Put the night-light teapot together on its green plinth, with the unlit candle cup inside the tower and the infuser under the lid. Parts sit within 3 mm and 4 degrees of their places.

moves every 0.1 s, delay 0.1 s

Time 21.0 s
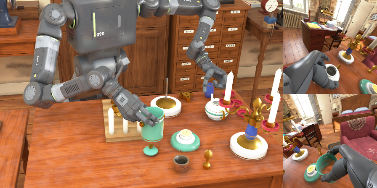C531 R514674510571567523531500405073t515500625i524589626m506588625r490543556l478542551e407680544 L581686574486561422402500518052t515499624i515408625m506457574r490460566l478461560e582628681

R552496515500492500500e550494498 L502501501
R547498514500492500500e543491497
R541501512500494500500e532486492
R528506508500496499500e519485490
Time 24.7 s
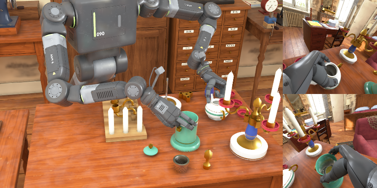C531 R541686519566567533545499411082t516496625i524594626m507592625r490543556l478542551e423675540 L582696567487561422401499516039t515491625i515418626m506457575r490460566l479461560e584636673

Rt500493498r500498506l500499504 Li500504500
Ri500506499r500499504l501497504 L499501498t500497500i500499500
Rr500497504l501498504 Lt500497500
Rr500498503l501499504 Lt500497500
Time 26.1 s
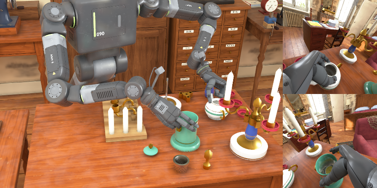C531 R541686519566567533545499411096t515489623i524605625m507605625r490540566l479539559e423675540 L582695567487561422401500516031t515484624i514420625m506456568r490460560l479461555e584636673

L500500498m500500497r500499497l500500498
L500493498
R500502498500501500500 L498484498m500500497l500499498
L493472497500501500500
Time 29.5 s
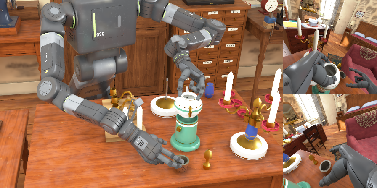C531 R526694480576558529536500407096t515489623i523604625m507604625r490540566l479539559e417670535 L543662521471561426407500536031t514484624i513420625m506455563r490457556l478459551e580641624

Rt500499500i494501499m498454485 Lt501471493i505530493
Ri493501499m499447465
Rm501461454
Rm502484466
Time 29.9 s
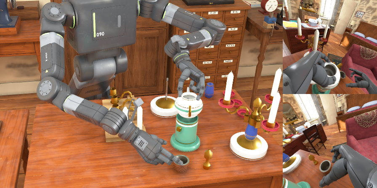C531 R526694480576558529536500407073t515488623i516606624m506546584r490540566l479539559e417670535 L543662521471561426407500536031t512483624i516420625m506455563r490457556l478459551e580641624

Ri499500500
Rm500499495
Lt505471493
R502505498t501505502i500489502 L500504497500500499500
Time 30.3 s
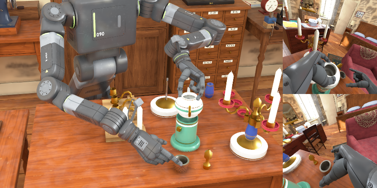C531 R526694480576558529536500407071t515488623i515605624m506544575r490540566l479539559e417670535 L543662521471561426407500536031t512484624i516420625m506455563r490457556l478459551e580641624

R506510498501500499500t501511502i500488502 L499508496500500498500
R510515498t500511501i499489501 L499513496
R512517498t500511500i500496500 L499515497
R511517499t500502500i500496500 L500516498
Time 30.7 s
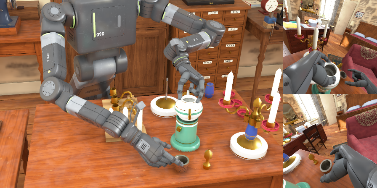C531 R529699481577557529536500407052t515501625i515592626m506544575r490540566l479539559e421670536 L543666521472561426407501536031t513484624i516420625m506455563r490457556l478459551e579644624

R510516500t500503500 L500515499t505471493
R509514499t500503500i500497500m500500499 L500512499
R508512499t500513500i500489500m500500497r500500498l500500498
R505510498t500501500i500499500m500499500r500500501l500500501
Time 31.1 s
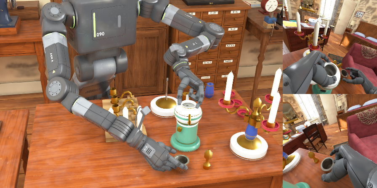C531 R533703482577557529536500407043t515506625i515586626m506544573r490540565l479539559e426670537 L543670521472561426407501536031t515484624i515420625m506455563r490457556l478459551e579646625

R503507497i500503500m500500501r500500501l500500501
hold
hold
hold
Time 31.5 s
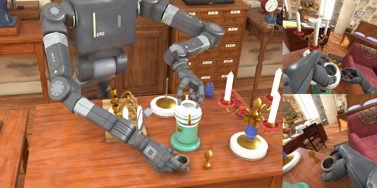C531 R533704482577557529536500407045t515505625i515588626m506544574r490540566l479539560e427670537 L543670521472561426407501536032t515484624i515420625m506455563r490457556l478459551e579646625

Rt500501500i500499500 Lt502478496i502523496
Rt500503500i500497500 Lt501492499i501508499
Lt500501500i500499500
Ri500497500 Lt500501500i500499500
Rt500503500i500497500 Lt500502500i500499500
Ri500497500 Lt500502500i500499500
Ri500497500 Lt500507500i500495500m500500502r500501501l500501501
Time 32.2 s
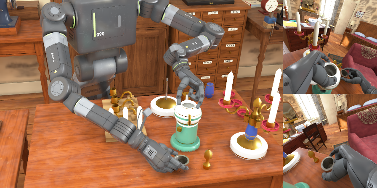C531 R533704482577557529536500407040t516509625i515584626m506544574r490540566l479539560e427670537 L543670521472561426407501536036t515487624i515417625m506455563r490457556l478459551e579646625

Rt500502500i500496500 L500502498t500511500i500489500m500501506r500503503l501502503
Rt500502500i500496500 Lt500509500i500492500m500502507r500502506l501502505
Rt500503500i500496500 Li500498500m500501507
Rt500503500i500495500 Lt500501500m500500505r500500503
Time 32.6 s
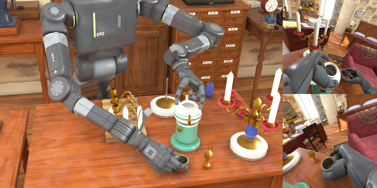C531 R533704482577557529535500407035t515511625i515579626m506544574r490540566l479539560e427670537 L543670521472561426407501536049t515497624i515409626m506457571r490460562l479461556e579646625

Ri500495500 Lr500500502l500500502
Rt500504499i500494499m500500499r500500499l500500499 Lm500499502r500500502
Rt500511499i501489498m500500497r500500497l500500497 Lr500500502l500500502
R500502497t501518498i502484497l501500497 Lr500500502
R500495497m500500497r500500497 Lr500500502l500500502
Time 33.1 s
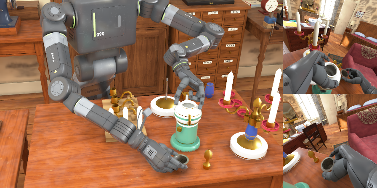C531 R533704482577557529536500407033t515512624i515577625m506544572r490540564l479539557e427670537 L543670521472561426407501536049t515497625i515409626m506456574r490460564l478461558e579646625

R500485498t501520497i501482497m500500497r500500497l501501497 L499501498500499500500
R500473499i501482497m500500497
R501465502m500500497r500500497l500500498e491498496 L499500499500498500500
R501458505t501518498m500500497r499500497l500500498 L501494502e507492511
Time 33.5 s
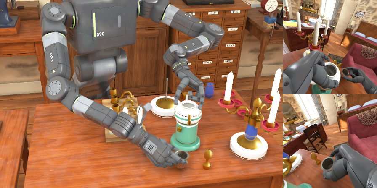C531 R533696483577557529535500406032t515513624i514577625m506544569r491540561l479540555e423669535 L543670521473561426406501535049t515497625i515409626m506456574r490460566l478461560e578646624

R502452507 L504486506
R502448508m500500497r500501498l500501498 L510480512
R503448510500501500500 L515480517500498500500
R503450513 L526487524500495500500
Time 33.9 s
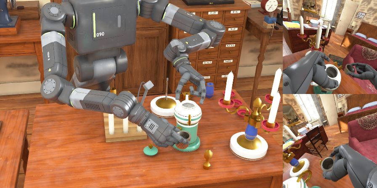C531 R535672487577557529535500406033t515513624i514577625m506544565r490541558l479540552e421665532 L547663526475561425406501533049t515497625i515409626m506456574r490460566l478461560e582642629

R503452516m500501498r500501499l500501499 L535495529501492500500e514487548
R505457524 L541501532501491500500e512486553
R508466534 L541505532500491500500e509486555
R510482543r499501499 L538515530500491501500
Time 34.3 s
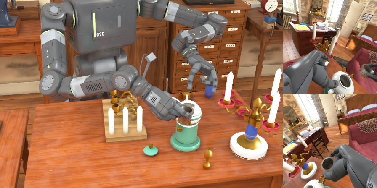C531 R536656496577557528534500406033t515513624i514577625m506545563r490542557l478541551e422661530 L561661537482562423403501523049t515497625i515409626m506456574r490460566l478461560e586637645

R510494546501500499500e515513512 L535524527500491501500
R510503544 L530530522500492500500
R509505537e512509510 L523530517500494500500
R505510523500500500500e505501502 L515525510501496500500
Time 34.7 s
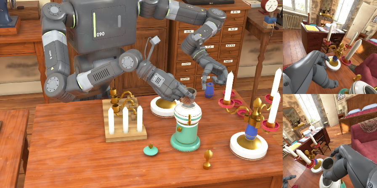C531 R541653516578556528534500406033t515513624i514577625m506545563r490542556l478541551e426666534 L576672549492561421401500511049t515497625i515409626m506456574r490460566l478461560e586638657

R502513510e502501501 L510518505501497500500
R500511502 L505510501
L501504500500499500500
hold
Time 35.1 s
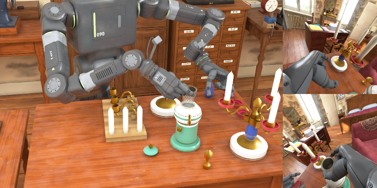C531 R542656520578556528534500406033t515513624i514577625m506545563r490542556l478541551e424667534 L579677551494561421400500508049t515497625i515409626m506456574r490460566l478461560e586639659

hold
hold
R501506496
R501512496
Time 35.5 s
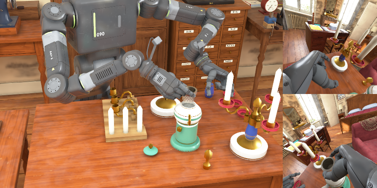C531 R542657519578557528534500406033t515513624i514577625m506545563r490542556l478541551e424667534 L579677551494561421400500508049t515497625i515409626m506456574r490460566l478461560e586639659

R501516497
R500517498
R500518498
R500518498 L500501498
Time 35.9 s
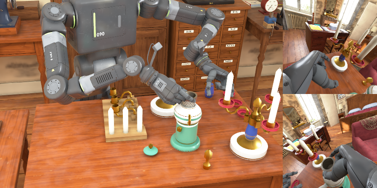C531 R542663519578557528534500406033t515513624i514577625m506545563r490542556l478541551e423669535 L579677551494561421400500508049t515497625i515409626m506456574r490460566l478461560e586639659

R500517498
R500515498
R500510498
hold
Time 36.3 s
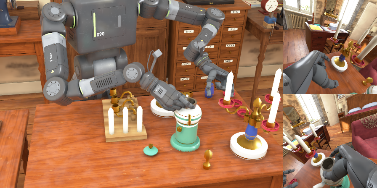C531 R542669519578557528534500406033t515513624i514577625m506545563r490542556l478541551e422671537 L579677551494561421400500508049t515497625i515409626m506456574r490460566l478461560e586639659

hold
Rt500514499i502486498
R499501498500499500500t500505500i501495500
R499501498500498500500t500499500i500501500
R499500498t500499500
R496494497t500498500i499502500
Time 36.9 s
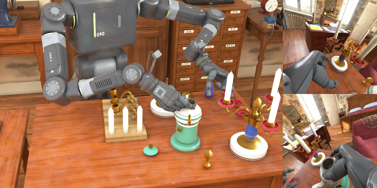C531 R542668519577557529535500406036t515510625i514579626m506545563r490542556l478541551e422671536 L579677551494561421400500508049t515497625i515409626m506456574r490460566l478461560e586639659

R491488495t500498500i500502500
R481489491500499500500t500495500i500507500m500500502r500499501l500499501
R472497487500498501500t500491500i500511500m500499506r500499504l500499504
R465514483500496501500t500494500i500508500m500498507l500499503
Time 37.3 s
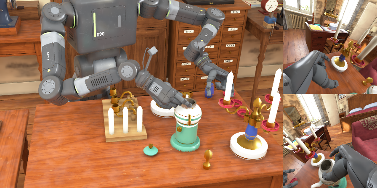C531 R535664516577557530536500407045t515505625i514586626m506544565r490541558l478541553e415668533 L579677551494561421400500508049t515497625i515409626m506456574r490460566l478461560e586639659

R463530482501495500500i501504500m500499507r500499507l501499506e464506504
R461540482501495500500t501500500m500500505
R462540482500496500500t500501500m500501504r500499504l501499504
R461540481500496501500r500500502
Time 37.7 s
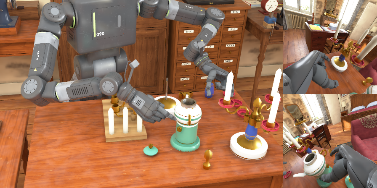C531 R519678510575557534542500409049t515503625i515590626m506543573r490540565l479539559e398669535 L579677551494561421400500508049t515497625i515409626m506456574r490460566l478461560e586639659

R462539482500496501500m500500501
R465536483500496500500
R469532485500496500500
R477524487
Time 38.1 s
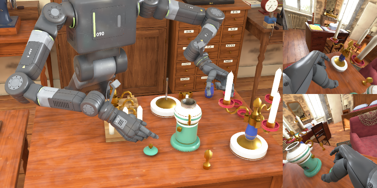C531 R504692504573558538546500411049t515503625i515590626m506544574r490540566l479539559e385666536 L579677551494561421400500508049t515497625i515409626m506456574r490460566l478461560e586639659

R484517490500498501500
R492510494
hold
hold
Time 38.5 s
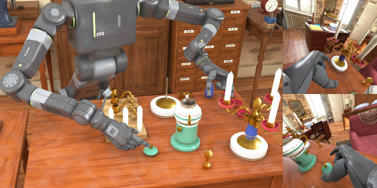C531 R500696502571558539548500412049t515503625i515590626m506544574r490540566l479539559e383665536 L579677551494561421400500508049t515497625i515409626m506456574r490460566l478461560e586638659

R502505498t500501500i500499500
R504508498501499499500t500507500i500493500
R507512498t500510500i500490500
R508513498t500510500i500490500
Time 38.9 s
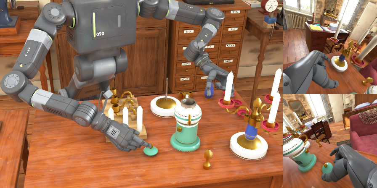C531 R502698502572557540548500412039t515509625i515584626m506544574r490540566l479539559e385666536 L579677551494561421400500508049t515497625i515409626m506456574r490460566l478461560e586638659

R508513499t500509500i500489500
R507513500t500509500i500489500
R506512499t500509500i500494500
R505511499t500500499i500496499
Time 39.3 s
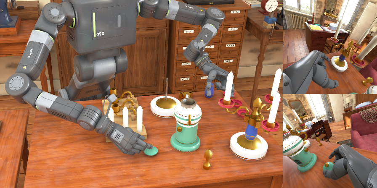C531 R505702503572557540548500413022t515520625i515571626m506543574r490540566l479539559e388668537 L579677551494561421400500508049t515497625i515409626m506456574r490460566l478461560e586639659

R504510499t501506499i501490498m500500499r500500499l500500499
R505511500501500500500t500503500i499498500m500500501r500500501l500500501
R505510500t500506499i500496499m500500499r500500499l501500500
R503508499t499500500i499504500m500500501r500500501
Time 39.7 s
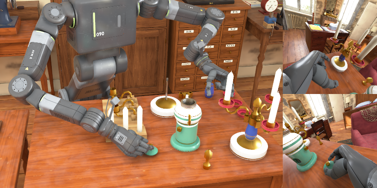C531 R508705504572557540548500412015t515525624i515567625m506543574r490540566l479539560e390670537 L579677551494561421400500508049t515497625i515409626m506456574r490460566l478461560e586639659

R501506498i500503500
R500504497t500499501
hold
hold
hold
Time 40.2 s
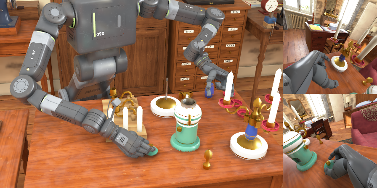C531 R508706505572557540548501412016t515525625i515569625m506543574r490540566l479539559e391670537 L579677551494561421400500508049t515497625i515409626m506456574r490460566l478461560e586639659

Rt500506500i499497501
hold
Rt500506500i500495500
Rt500505500i501493500
Rt500505500i501493500
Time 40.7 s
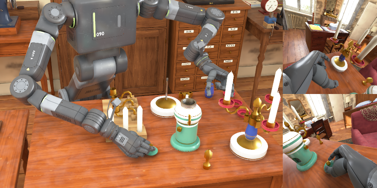C531 R508706505572557540548501412007t515532625i515564626m506543574r490540566l479539559e391670537 L579677551494561421400500508049t515497625i515409626m506456574r490460566l478461560e586639659

Rt500505500i501494500
Rt500501499i500497499
Rt501506498i501492498m500500499r500500499
Rt501512496i502487496m500500497r500500497l500500498
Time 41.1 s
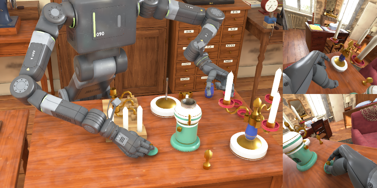C531 R508706505572557540548501412004t515533625i516561626m506543574r490540566l479539559e391670537 L579677551494561421400500508049t515497625i515409626m506456574r490460566l478461560e586639659

Rt501516495i502485495l500500497
R499498497m500500497r500500497
R499490497i502485495m500500497r500500497l501500497
R500479497t502515495m500500497r500500497
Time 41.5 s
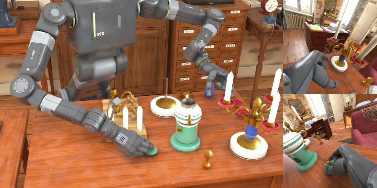C531 R508703505572557540548501412002t514534624i516559626m506544570r490540562l479539555e390670537 L579677551494561421400500508049t515497625i515409626m506456574r490460566l478461560e586639659

R502469499500501500500m500500497r500500497l501501498
R505460500m500500497r500500497l500500498
R507453501500502500500
R508450502500503500500m500500497r500501498l500501498
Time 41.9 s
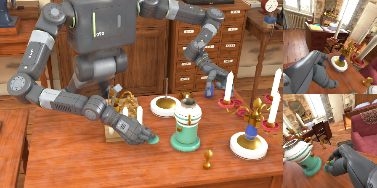C531 R510688506573557538547500411002t515534624i516559626m506544567r490540559l479539553e390667535 L579677551494561421400500508049t515497625i515409626m506456574r490460566l478461560e586638659

R509448502500503500500
R510447503501502499500m500500497r500501498
R512449504501502500500
R518452507500503500500m500501498r499501499l500501499
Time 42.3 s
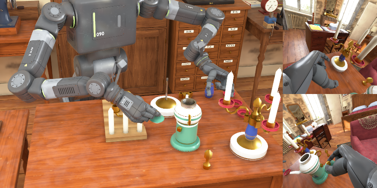C531 R514665507574557536543501410002t515534624i516559626m507544564r490541557l479541552e394662530 L579677551494561421400500508049t515497625i515409626m506456574r490460566l478461560e586639659

R525457510500504500500e538494491
R534468515500504500500
R542484518500504500500r500502499
R544497519500503500500
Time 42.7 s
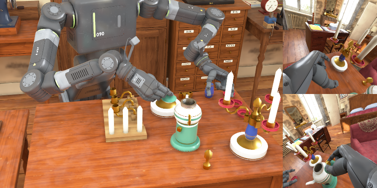C531 R530652514576557531537500407003t515534624i516559626m507545563r490543556l478542551e410660528 L579677551494561421400500508049t515497625i515409626m506456574r490460566l478461560e586639659

R540503518500503499500
R530508513
R517512507500501500500
R506513501
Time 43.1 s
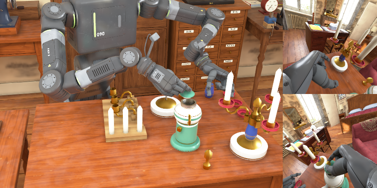C531 R541654519577557529535500406003t515534624i516559626m507545563r490543556l478542551e422662530 L579677551494561421400500508049t515497625i515409626m506456574r490460566l478461560e586639659

hold
hold
hold
hold
R502505499
